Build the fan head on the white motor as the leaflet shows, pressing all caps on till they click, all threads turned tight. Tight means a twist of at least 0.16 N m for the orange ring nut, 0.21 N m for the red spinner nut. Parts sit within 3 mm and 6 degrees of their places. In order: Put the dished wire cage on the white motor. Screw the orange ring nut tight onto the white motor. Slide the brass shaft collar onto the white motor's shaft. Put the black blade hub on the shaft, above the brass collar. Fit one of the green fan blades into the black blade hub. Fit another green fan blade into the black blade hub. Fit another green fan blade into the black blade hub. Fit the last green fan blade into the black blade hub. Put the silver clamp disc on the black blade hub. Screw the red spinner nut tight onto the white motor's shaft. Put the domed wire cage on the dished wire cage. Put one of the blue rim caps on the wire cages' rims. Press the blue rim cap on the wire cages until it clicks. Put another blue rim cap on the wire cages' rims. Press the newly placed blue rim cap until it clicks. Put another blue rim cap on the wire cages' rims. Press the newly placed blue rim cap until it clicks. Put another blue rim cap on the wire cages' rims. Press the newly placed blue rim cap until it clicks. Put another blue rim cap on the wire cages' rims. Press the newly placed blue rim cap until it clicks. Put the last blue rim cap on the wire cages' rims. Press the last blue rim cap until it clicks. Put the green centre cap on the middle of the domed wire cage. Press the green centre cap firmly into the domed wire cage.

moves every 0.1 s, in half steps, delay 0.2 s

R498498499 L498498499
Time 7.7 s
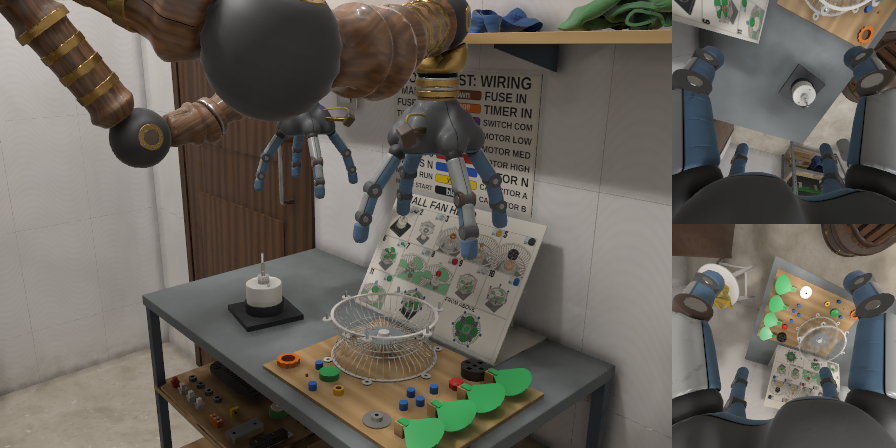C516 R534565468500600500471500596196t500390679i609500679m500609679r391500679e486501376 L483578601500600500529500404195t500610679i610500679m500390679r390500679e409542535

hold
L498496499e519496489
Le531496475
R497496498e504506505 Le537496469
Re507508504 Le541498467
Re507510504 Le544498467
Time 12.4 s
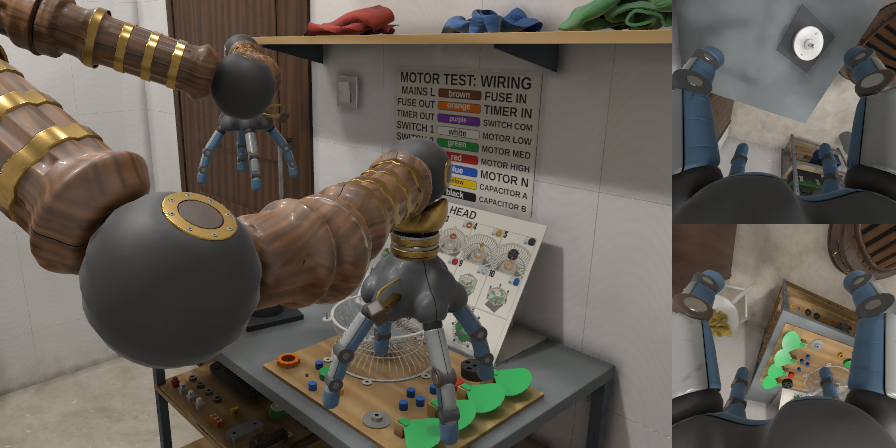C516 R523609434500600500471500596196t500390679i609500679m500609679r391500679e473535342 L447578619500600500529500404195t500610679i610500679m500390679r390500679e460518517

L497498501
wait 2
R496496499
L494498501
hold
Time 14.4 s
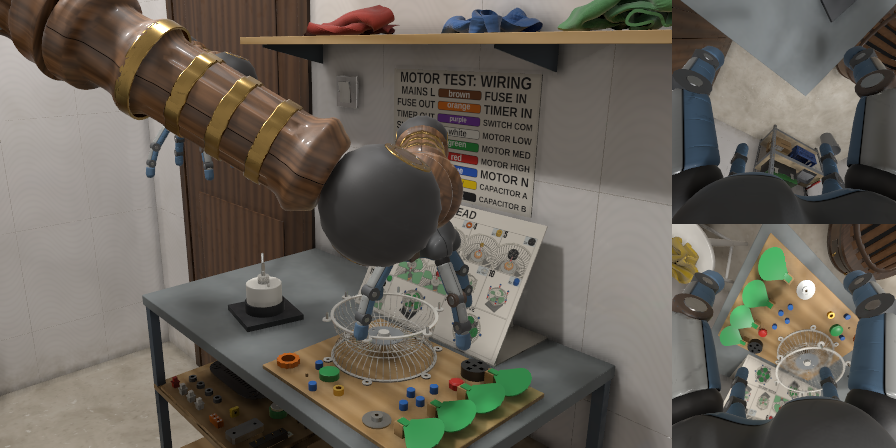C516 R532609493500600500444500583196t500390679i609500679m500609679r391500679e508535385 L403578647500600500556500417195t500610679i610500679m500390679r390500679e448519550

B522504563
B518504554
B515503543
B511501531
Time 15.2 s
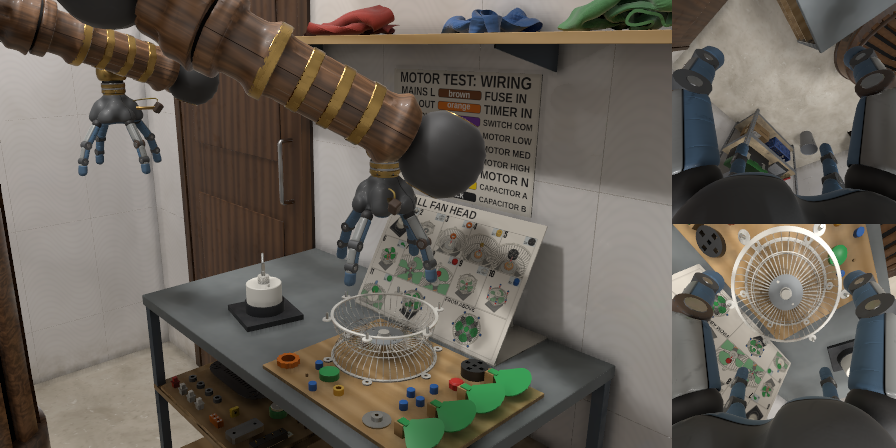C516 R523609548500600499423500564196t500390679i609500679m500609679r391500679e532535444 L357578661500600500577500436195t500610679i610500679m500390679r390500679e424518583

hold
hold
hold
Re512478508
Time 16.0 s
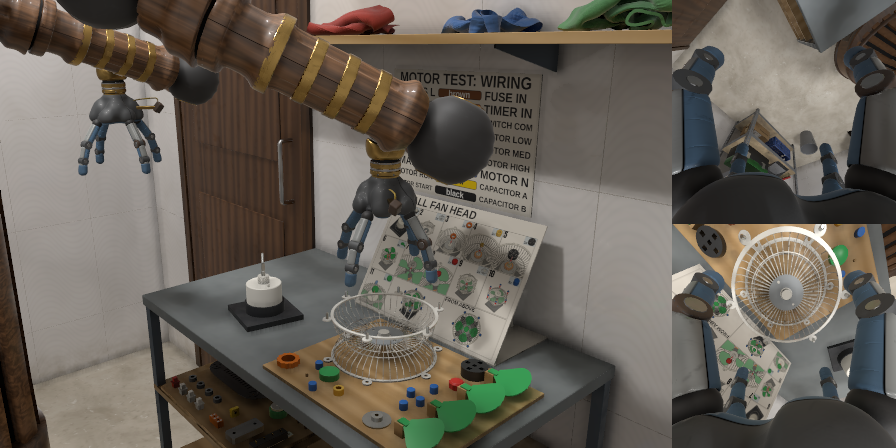C516 R523609548500600500423500564196t500390679i609500679m500609679r391500679e534531444 L357577661500600500577500436195t500610679i610500679m500390679r390500679e424518583

Re521444516
Re518444519
Re516446523
Re514448522
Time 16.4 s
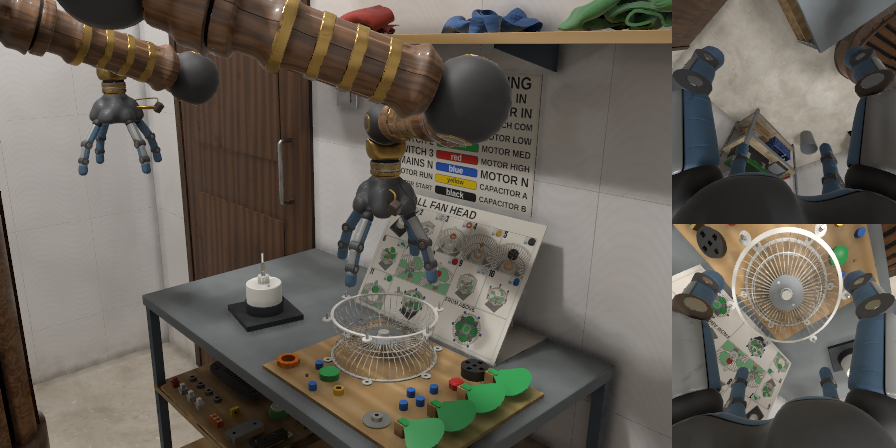C516 R523609548500600500423500564196t500390679i609500679m500609679r391500679e539519446 L357577661500600500577500436195t500610679i610500679m500390679r390500679e424518583

hold
Re502488511
hold
hold
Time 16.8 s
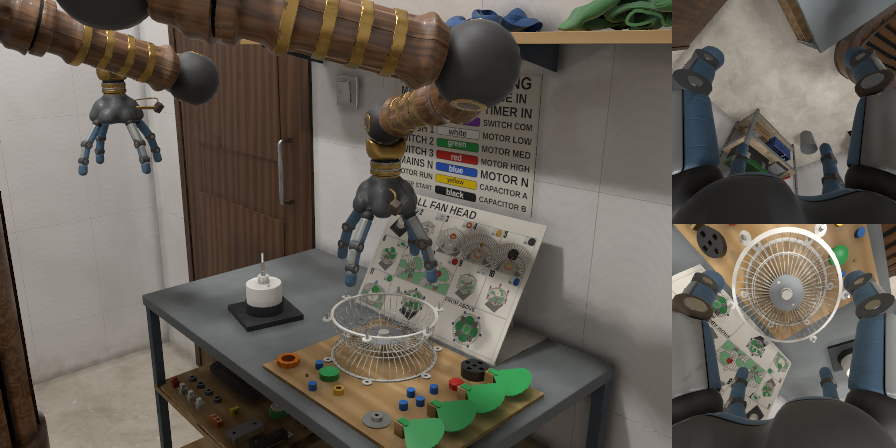C516 R523609548500600500423500564196t500390679i609500679m500609679r391500679e542508449 L357578661500600500577500436195t500610679i610500679m500390679r390500679e424519583

hold
Rt500499499i501500499m500501499r499500499
Rt500493496i507500496m500507496r493500496
Rt500483490i517500491m500517491r483500491
Rt500477484i524500486m500524486r476500486
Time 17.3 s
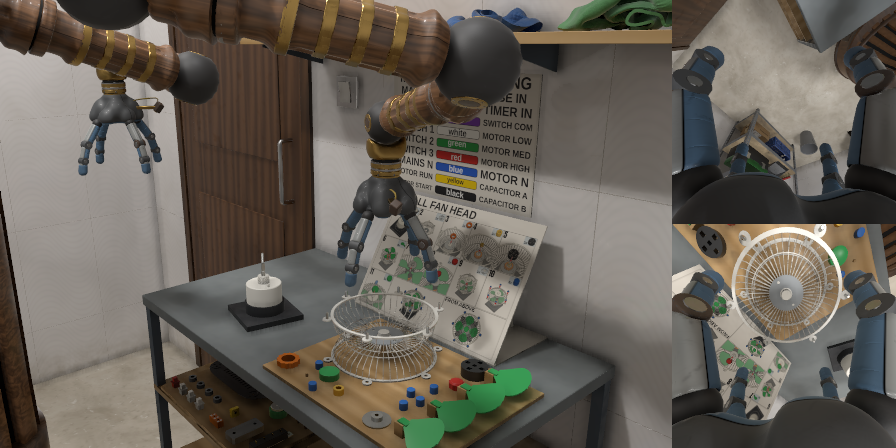C516 R523609548500600500423500564196t500390678i610500679m500610679r390500679e542507449 L357577661500600500577500436195t500610679i610500679m500390679r390500679e424519583

Rt500479484i523500486m500523486r477500486
Rt500487489
Rt500496495i507500495m500507495r493500495
hold
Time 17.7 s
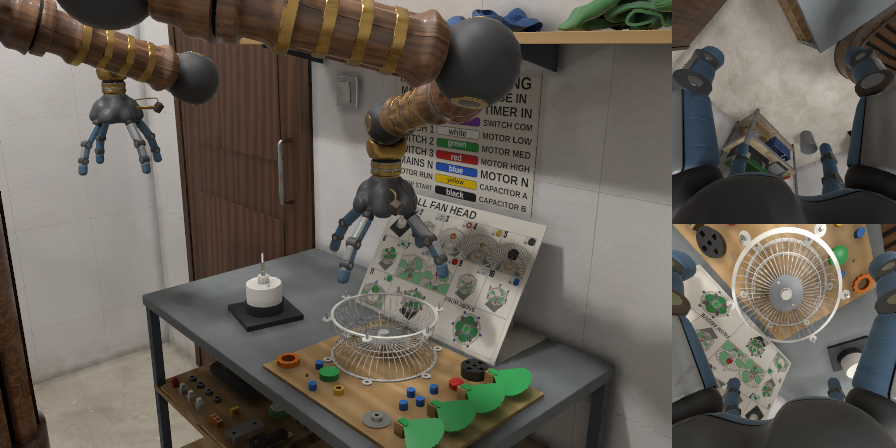C516 R523609548500600500423500564196t500365662i634500665m500634665r366500665e542507449 L357577661500600500577500436195t500610679i610500679m500390679r390500679e424519583

hold
R498504496t500506506i495500502m500495502r505500502
R497510491500498500500t500505505i494500502m500494502r506500502
R496526481500494500500i495500502m500495502r505500502
R496542473500492500500t500503503i495500503m500495503r505500503
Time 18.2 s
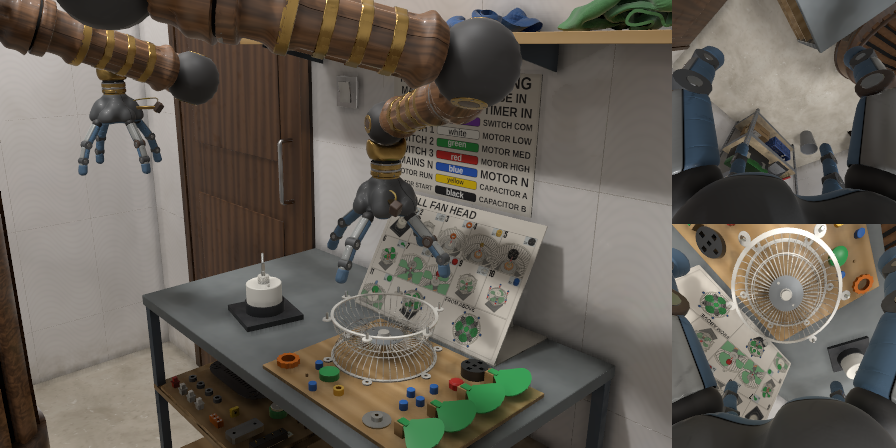C516 R523610547500600500423500564196t500366662i635500663m500635663r365500663e542508449 L357578661500600500577500436195t500610679i610500679m500390679r390500679e424519583

R494550469500490500500t500502501i496500502m500496502r504500502
R496546471501492498500t500509505i485500508m500485508r515500508
R496532478501494498500t500503501i497500501m500497501r503500501
R495516489t500500501i502500499m500502499r498500499
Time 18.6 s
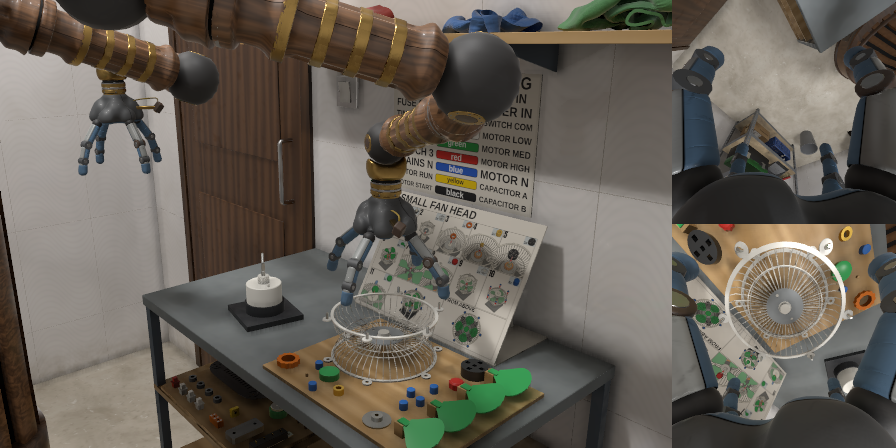C516 R523619542500600500419500559196t500370665i629500666m500629666r371500666e541512446 L357577661500600500577500436195t500610679i610500679m500390679r390500679e424519583

R496506495500498500500t500497499
hold
R498498499
hold
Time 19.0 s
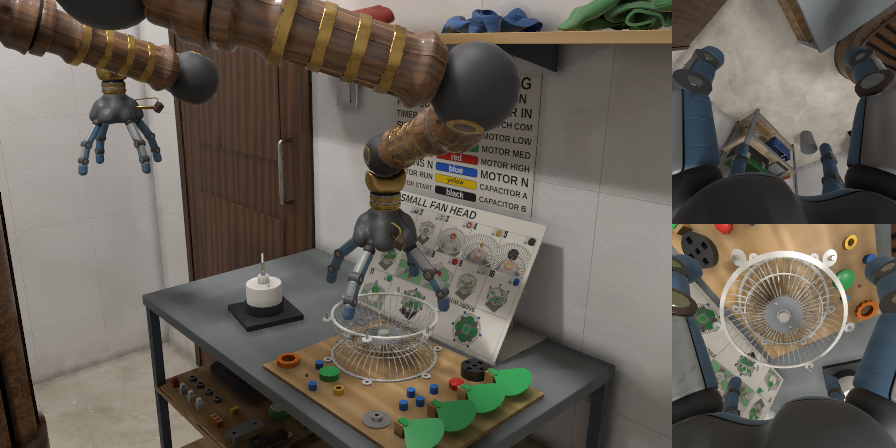C516 R523623540500600500418500557196t500372667i628500667m500628667r372500667e541515444 L357577661500600500577500436195t500610679i610500679m500390679r390500679e424519583

hold
R498500499
R498504499e499500512
R498512499e498504513
R498516499
R498520499500502500500
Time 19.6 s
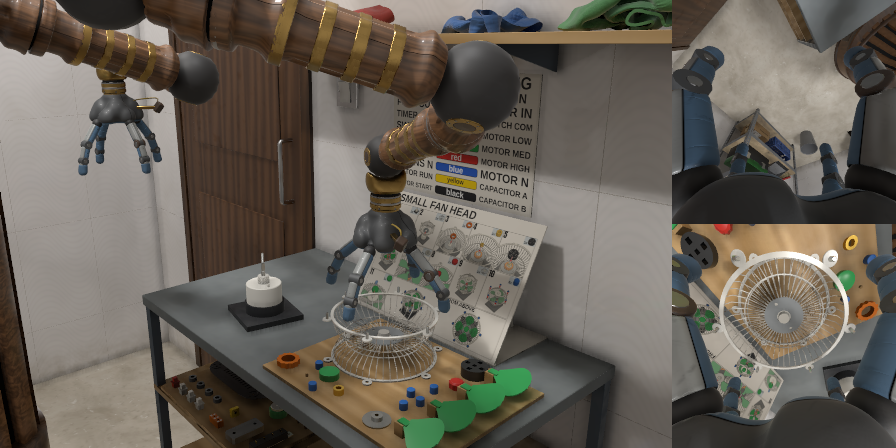C516 R523624540500600500418500557196t500372666i628500667m500628667r372500667e541514444 L357577661500600500577500436195t500610679i610500679m500390679r390500679e424518583

R498522499
R498524499
R496524499
R496520499
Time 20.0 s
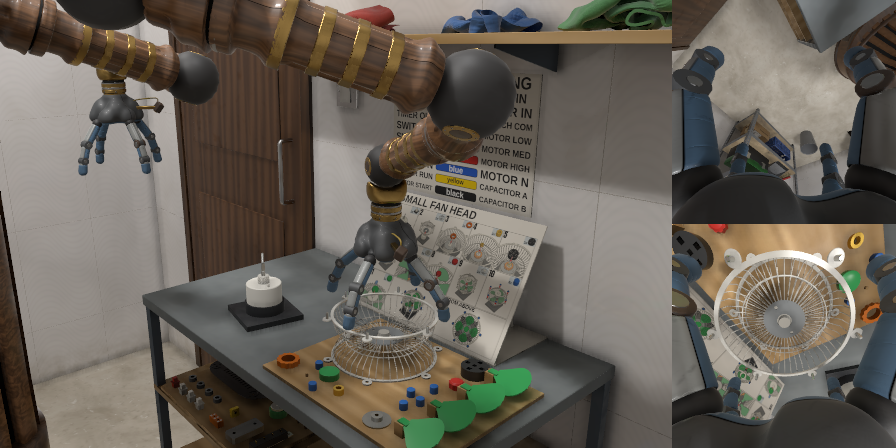C516 R523629540500600500418500558196t500372666i628500667m500628667r372500667e540517445 L357577661500600500577500436195t500610679i610500679m500390679r390500679e424519583

R498516499
R498512499
R497506501
R497502501
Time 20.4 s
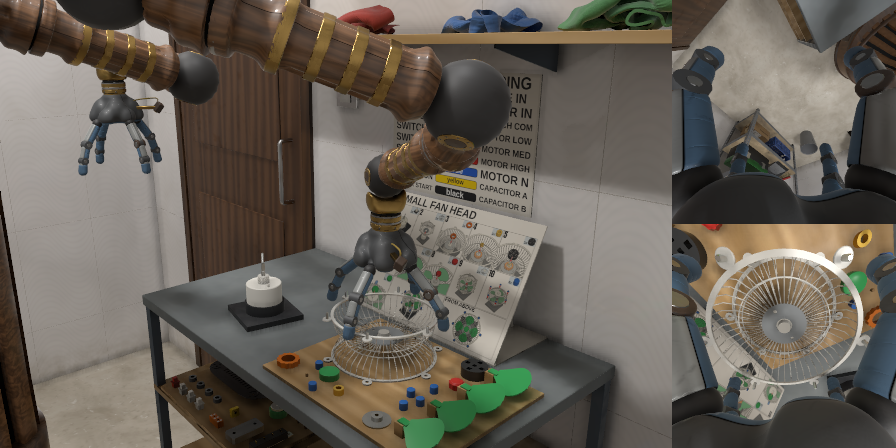C516 R523633540500600500418500558196t500372666i628500667m500628667r372500667e539520445 L357577661500600500577500436195t500610679i610500679m500390679r390500679e424519583

hold
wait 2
Rt500506505i494500504m500494504r506500504
Rt500512509i489500508m500489508r511500508
Rt500512509i488500509m500488509r512500509
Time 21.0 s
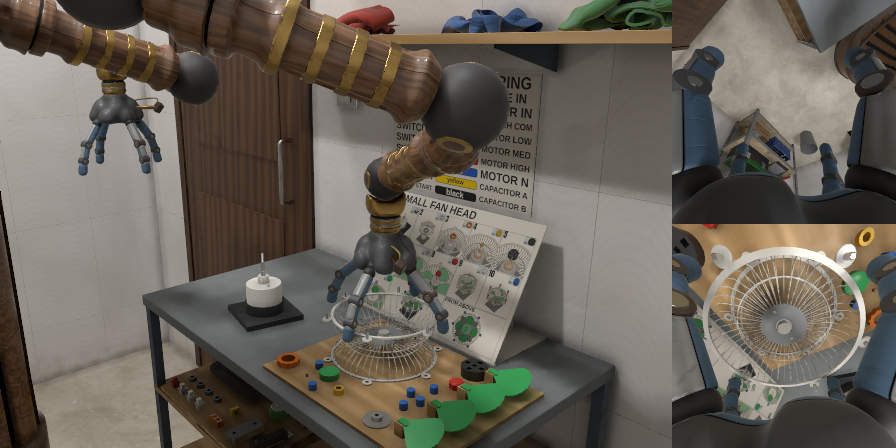C516 R523634540500600500418500558196t500372666i628500667m500628667r372500667e538521446 L357577661500600500577500436195t500610679i610500679m500390679r390500679e424519583

Rt500511507i488500508m500488508r512500508
Rt500509505i487500506m500487506r513500506
Rt500508503i486500504m500486504r514500504
Rt500500499i492500503m500492503r507500503
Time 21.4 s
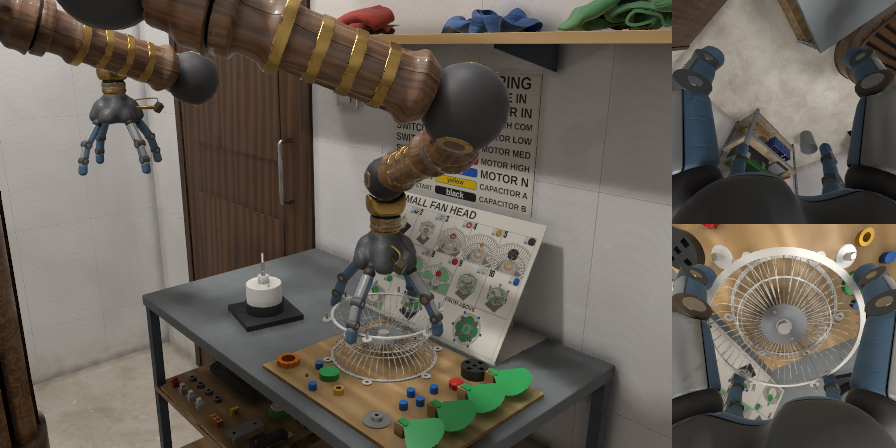C516 R523634540500600500418500558196t500384676i617500675m500617675r383500675e538521445 L357577661500600500577500436195t500610679i610500679m500390679r390500679e424519583

Rt500508501i482500506m500482506r518500506
Rt500516504i470500508m500471508r530500508
Rt500518505i467501508m500469508r532501508
Ri468501508
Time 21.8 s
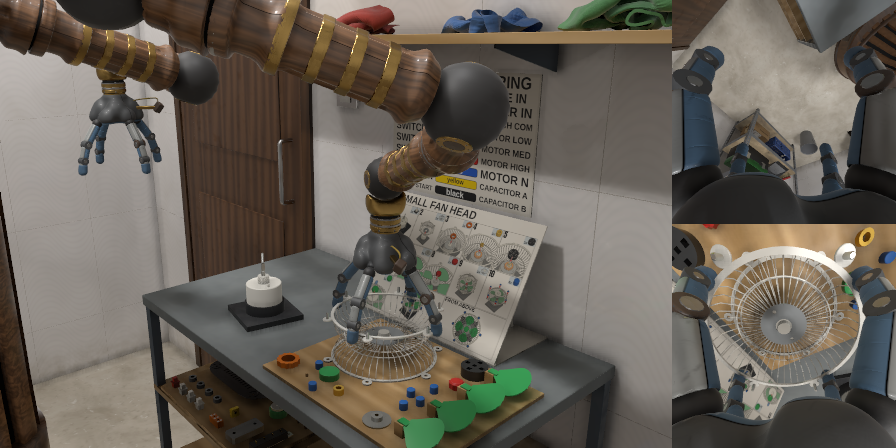C516 R523634540500600500418500558196t500385676i615500676m500614676r385500676e538521446 L357577661500600500577500436195t500610679i610500679m500390679r390500679e424519583

Rt500517505
Rr531500508
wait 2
R498494499
R498488499
R494474501
R488458507e508478510
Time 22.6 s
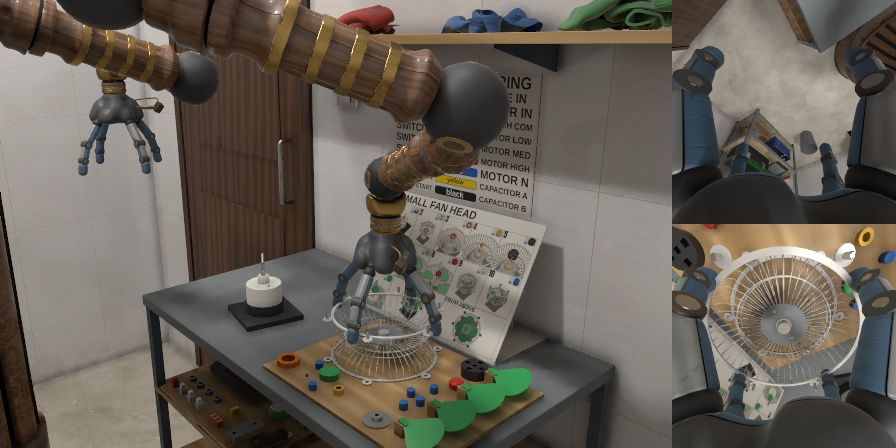C516 R523634540500600500418500558196t500386676i614500676m500613676r387500676e538520445 L357577661500600500577500436195t500610679i610500679m500390679r390500679e424519583

R476436518500502500500e510468521
R461422529500504500500e509468530
R443416546500506500500e505472547
R428416558498508499500e501476568
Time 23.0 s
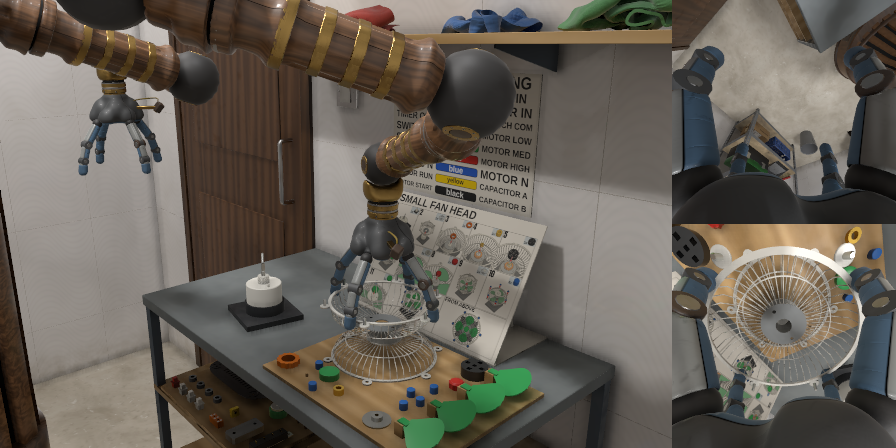C516 R521625542500600500419500558196t500386676i614500676m500613676r387499676e540516446 L357577661500600500577500436195t500610679i610500679m500390679r390500679e424519583

R416428569500508500500t500518505i469500508e494484585
R411444573499508502500e487494592
R410464574499508502500e478504598
R411480575500508500500e471510598
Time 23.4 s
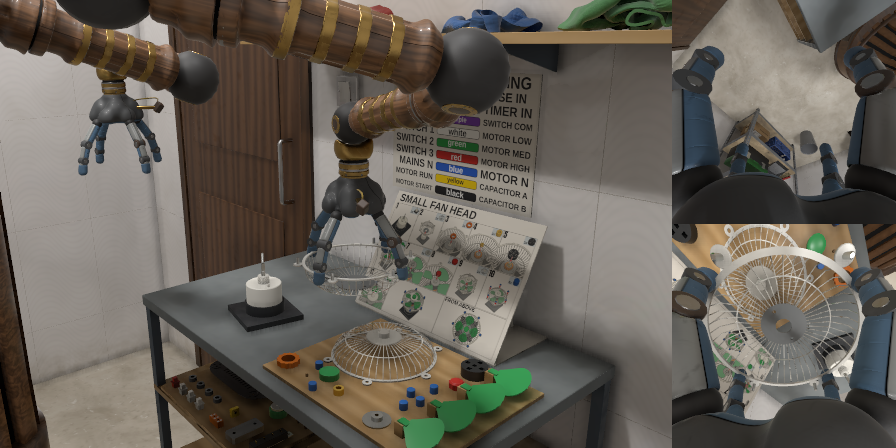C516 R506608553500600500422500563196t500386676i614500676m500613676r387499676e540510459 L357577661500600500577500436195t500610679i610500679m500390679r390500679e424519583

R411492573500510500500e465516597
R409496572502510501500e460518593
R409498572502508501500e454514594
R413498572503508499500e449514591
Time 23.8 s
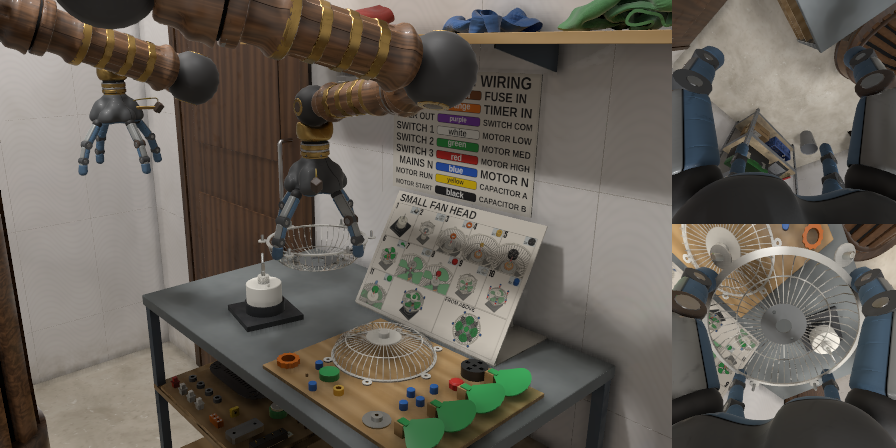C516 R486603570500600499427501568196t500387676i614500676m500613676r387500676e534511480 L357578661500600500577500436195t500610679i610500679m500390679r390500679e424518583

R416500569503508499500e445514586
R423502562502508501500e446512577
R437504547502506501500e455508561
R455506535503504499500
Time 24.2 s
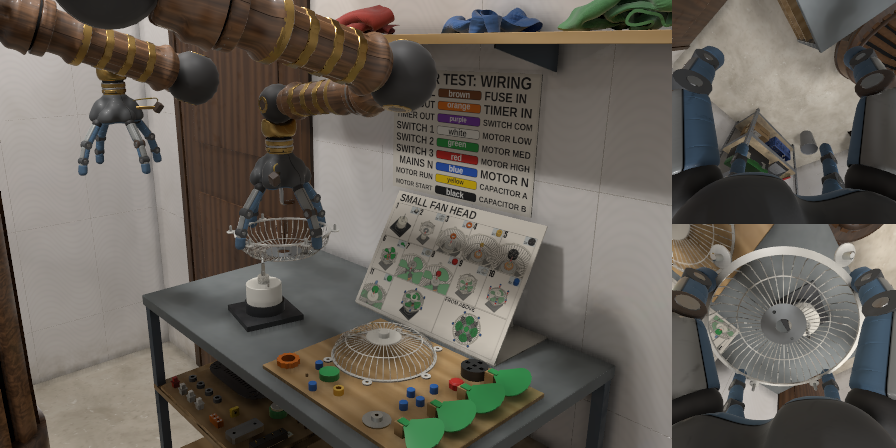C516 R467603586500600500432500573196t500387676i614500676m500613676r387500676e523514499 L357578661500600500577500436195t500610679i610500679m500390679r390500679e424518583

R474504521503502499500
R487502508
hold
R499498497502500501500
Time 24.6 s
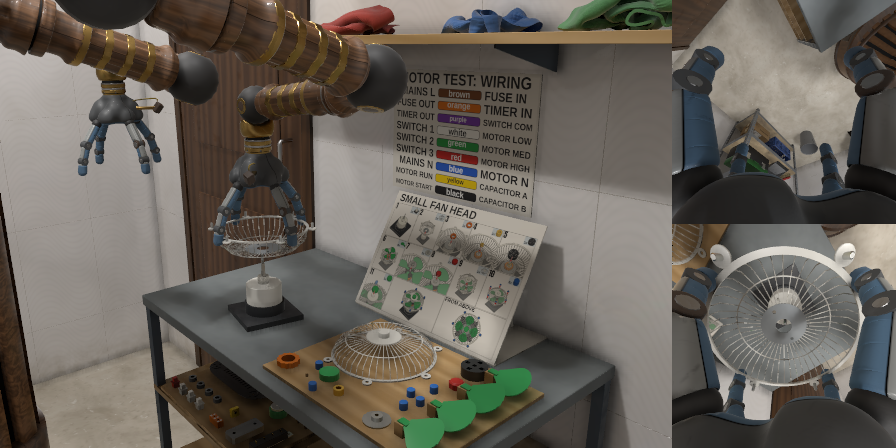C516 R456605594500600499435501576196t500387676i614500676m500613676r387500676e514516510 L357578661500600500577500436195t500610679i610500679m500390679r390500679e424519583

Rt500519506i469499509m500471508r530499508
hold
hold
hold
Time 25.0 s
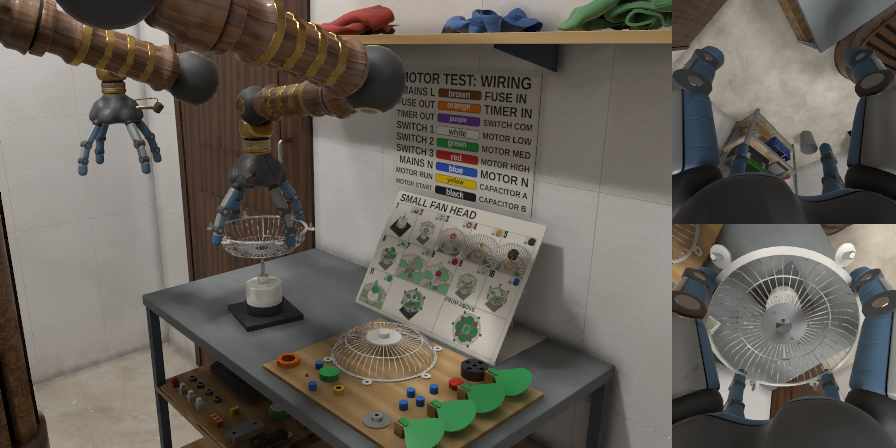C516 R456605595500600500435500576196t500386676i614499676m500613676r387499676e514516510 L357578661500600500577500436195t500610679i610500679m500390679r390500679e424518583

R501498496
R502498494
hold
hold
hold
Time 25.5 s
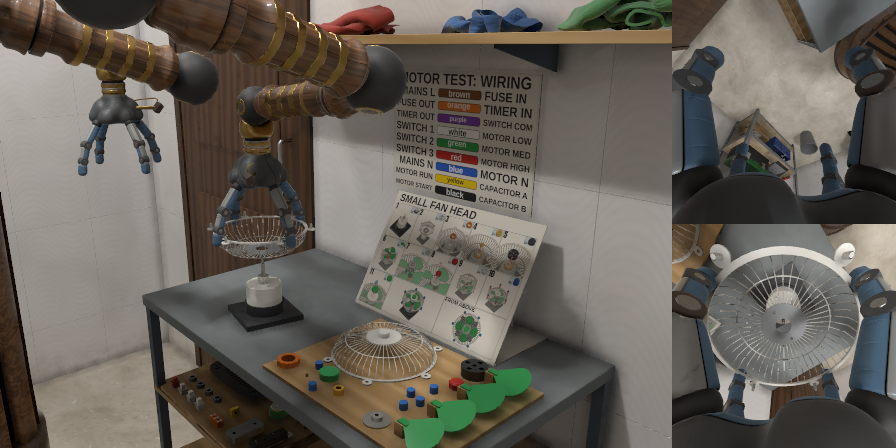C516 R456605594500600500435500576196t500386676i614499676m500613677r387499676e514516510 L357578661500600500577500436195t500610679i610500679m500390679r390500679e424518583

R499500497
R499502497
R501510496500498500500t500520506i469499508m501472508
R501520496
R501534496
R499542497
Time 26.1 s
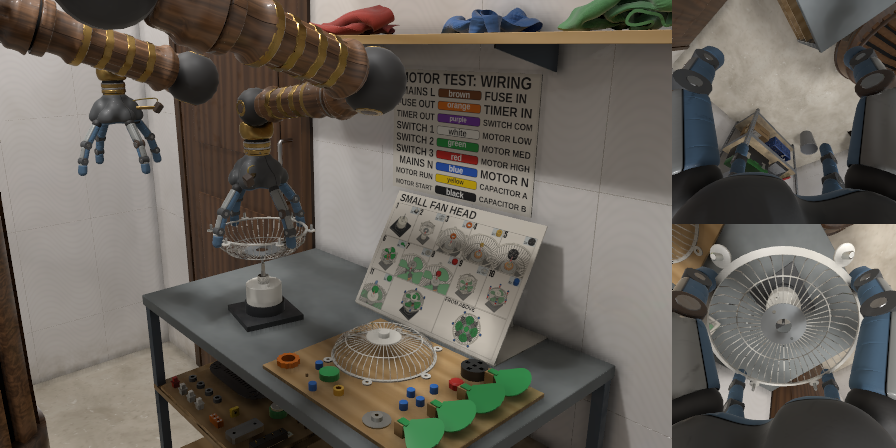C516 R456606594500600500434500575196t500386676i614499676m500613677r387499676e514517509 L357578661500600500577500436195t500610679i610500679m500390679r390500679e424518583

R499542497
R499538497e489516502
R499528497
R502516497
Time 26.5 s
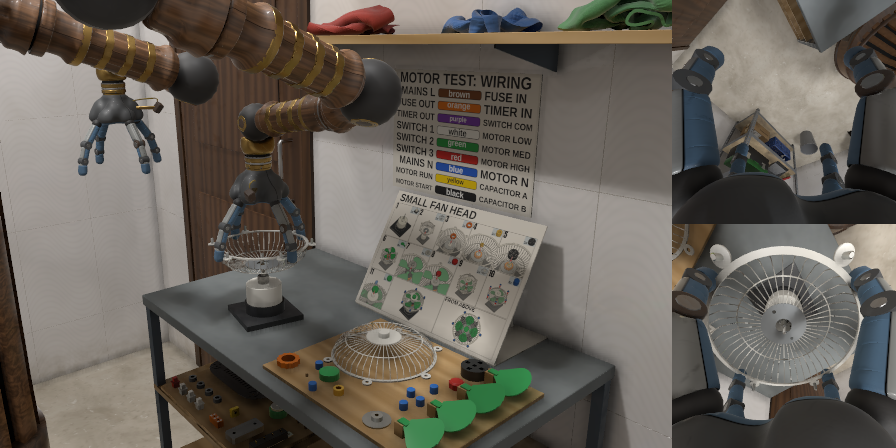C516 R456615594500600500434500575196t500386676i614499676m500613677r387499676e512522509 L357578661500600500577500436195t500610679i610500679m500390679r390500679e424518583

hold
hold
Rt500521506m500473507
R499498497
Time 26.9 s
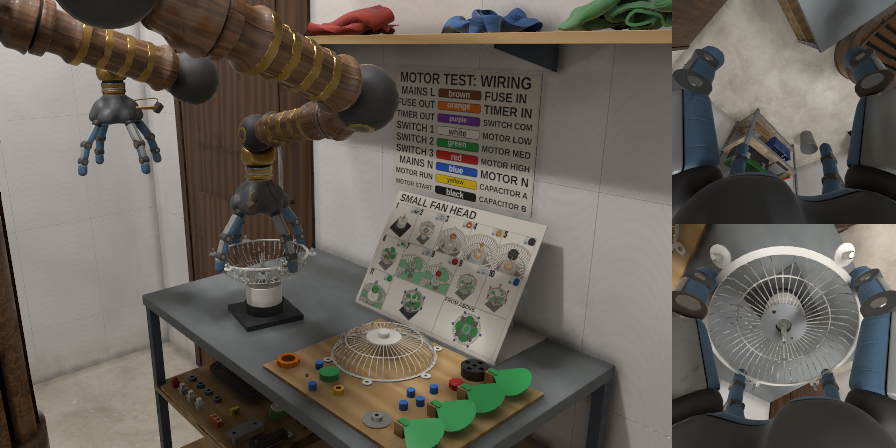C516 R456620594500600500434500575196t500386676i614499676m500613677r387499676e511523509 L357578661500600500577500436195t500610679i610500679m500390679r390500679e424518583

hold
R499500497500498500500
R499502497
R498504496
R499506497
R499508497
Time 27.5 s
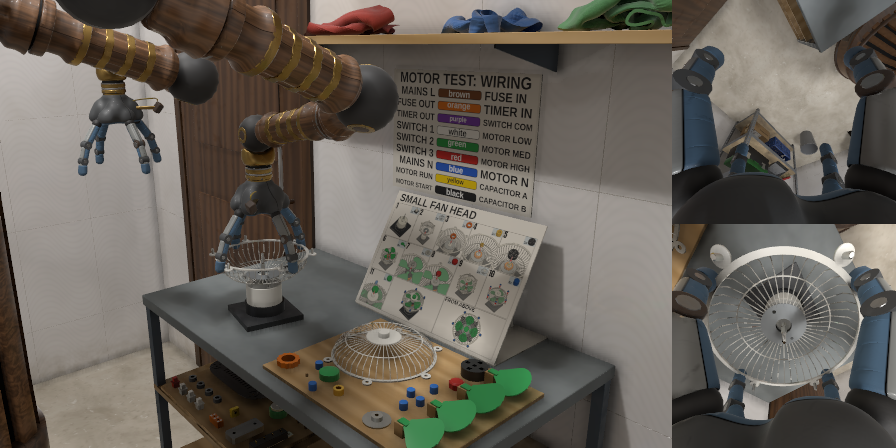C516 R456620594500600500433500575196t500386676i614499676m500613677r387499676e511524509 L357578661500600500577500436195t500610679i610500679m500390679r390500679e424518583

R499508497
R501508496
R502508497
R502506497
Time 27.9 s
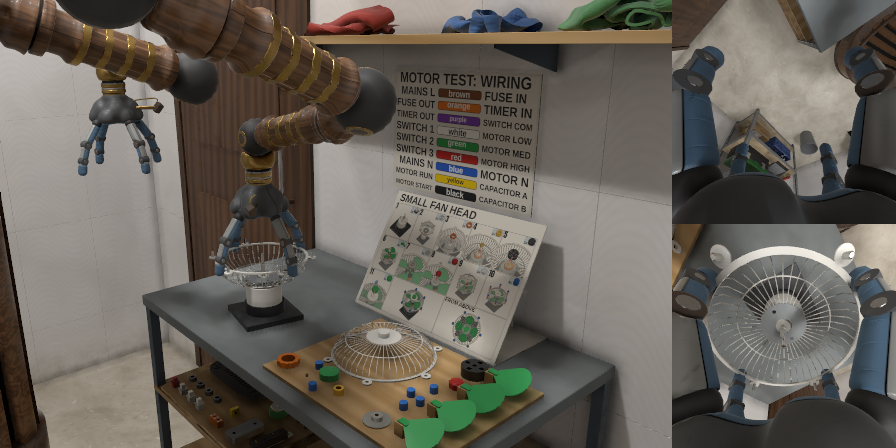C516 R456622594500600500433500575196t500386676i614499676m500613677r387499676e510525509 L357578661500600500577500436195t500610679i610500679m500390679r390500679e424518583

R499506497t500522506i470500508r529498508
R499506497502500501500
R499506497
hold
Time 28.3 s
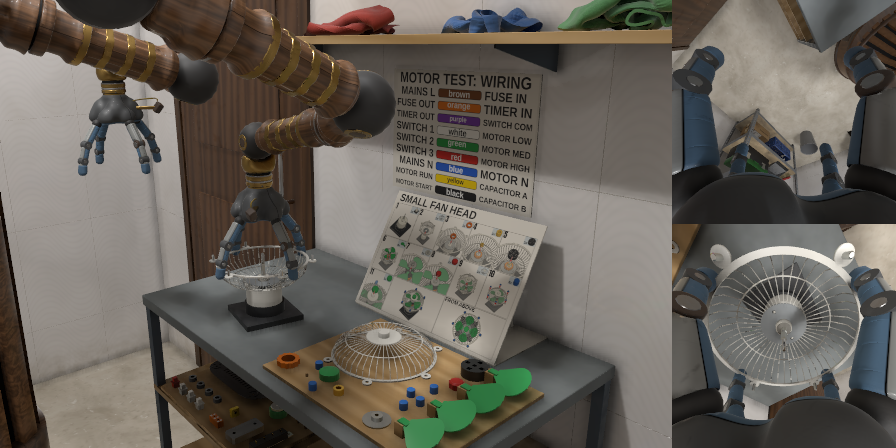C516 R456624594500600500433500575196t500386676i614499676m500613677r387499676e510526509 L357578661500600500577500436195t500610679i610500679m500390679r390500679e424518583

R499500497
R499500497
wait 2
R499498497500500500500t500511504i485500505m500487505r515499505
R501496496t500501500i500500501m500500501r500500501
R501488496t500499499i501500499m500501499r499500499
R499478497t500498499i501500499m500501499r499500499
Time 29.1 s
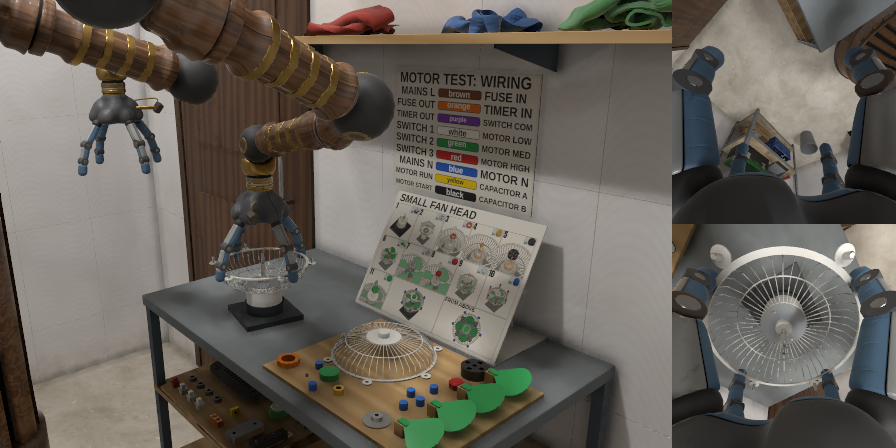C516 R456626594499600500433499575196t500386676i614499676m500613677r386499676e509527509 L357578661500600500577500436195t500610679i610500679m500390679r390500679e424518583

R499462497t500498499i501500499m500501499r499500499e507478507
R501454498t500497498i503500498m500503498r497500498
R501460498t500492494i509500494m500509494r491500494
R499470497t500490493i510500493m500510493r489501493
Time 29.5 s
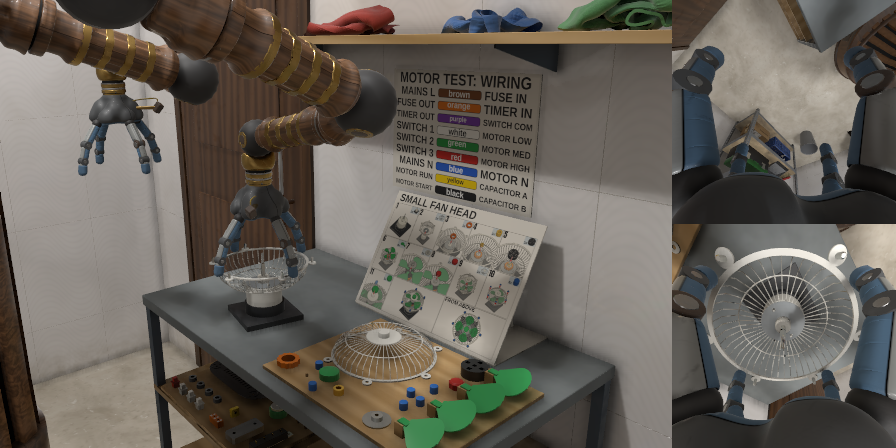C516 R456621594499600500433499575196t500384675i616500675m500615676r385499675e511524509 L357578661500600500577500436195t500610679i610500679m500390679r390500679e424518583

Rt500492495r492501494
R499494497
hold
Rm500501499
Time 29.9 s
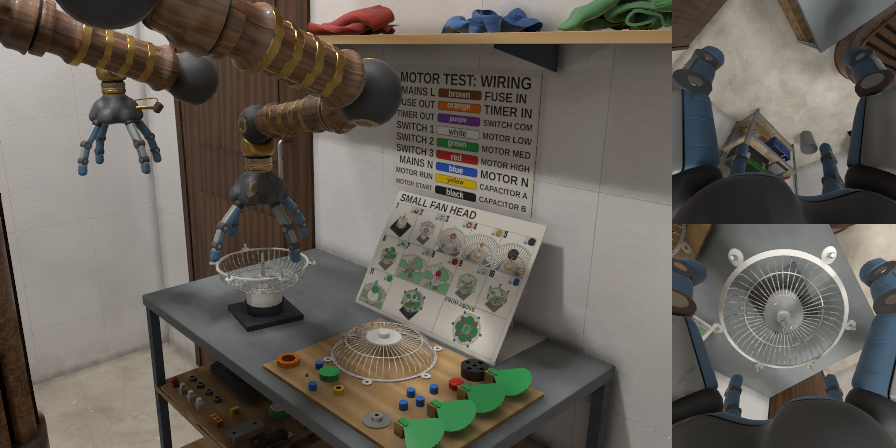C516 R456615594499600500433499575196t500374668i625500669m500624669r375500669e513521509 L357578661500600500577500436195t500610679i610500679m500390679r390500679e424518583

Rt500505504i497500502m500497502r501500501
R500496493500498500500t500511508i491500506m500492506r507500506
R501490491500494500500t500512508i488500508m500489508r510500508
R504482483500484500500t500511507i488500508m500489508r511500508
R506474473500474500500t500508505i489500506m500487506r513500507
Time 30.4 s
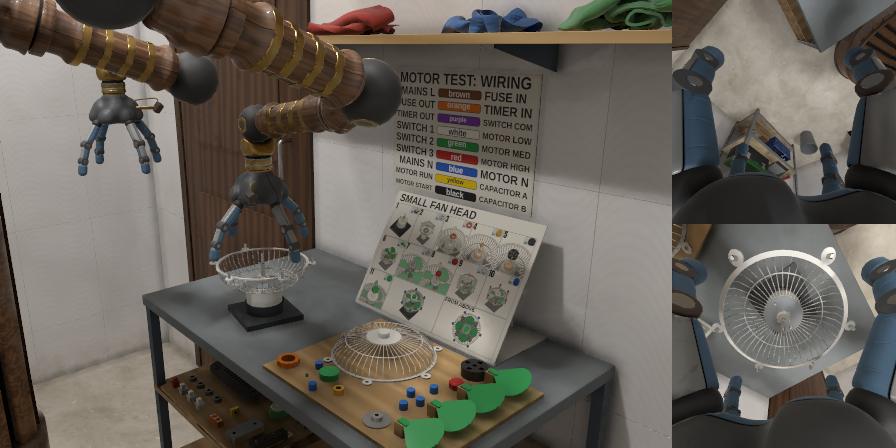C516 R456615594499600500433499574196t500378671i624500670m500624670r375500669e513521509 L357578661500600500577500436195t500610679i610500679m500390679r390500679e424518583

R510474463500462500500t500507503i488500504m500486504r514500505e527472482
R513476456500450500500t500507501i488500502m500487502r513500502
R514482450500444500500t500506500i489500501m500489501r511500501
R515490445500442500500t500505500i489500500m500489500r511500500
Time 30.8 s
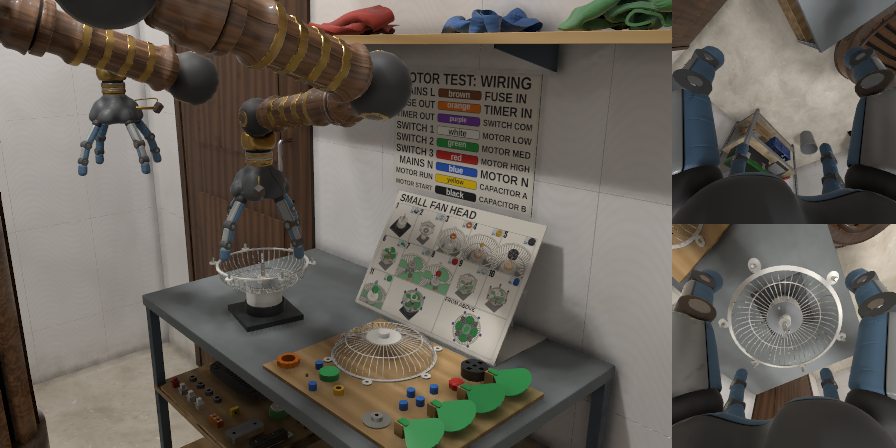C516 R457610589499600500420499560196t500390679i609500678m500608678r390500678e517517506 L357578661500600500577500436195t500610679i610500679m500390679r390500679e424518583

R516496443500440500500t500505500i489500500m500489500r512500500e528478468
R516498443500440500500t500508500i490500500m500490500r511500500e527474470
R513498444498442499500t500510500i489500500m500489500r511500500
R512498446498442499500t500510500i489500500m500489500r511500500
